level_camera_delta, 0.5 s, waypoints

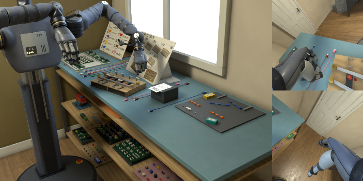R -294 375 1251, 0 100 0, 53 0 -85, 96, tips 15 -12 123, 21 106 124, 4 106 125, -13 107 122, -28 104 102. L -20 616 1664, -2 100 -1, -7 1 100, 10, tips 17 -30 107, 18 -64 108, 7 -44 74, -10 -40 66, -21 -39 60. Base. Camera 1544, -2 40 92, 100 5 0

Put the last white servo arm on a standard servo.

R500500500500500500500t500500500 L581469413501429500501t500500500i500500500m500500500r500500499l500500500 B500500500
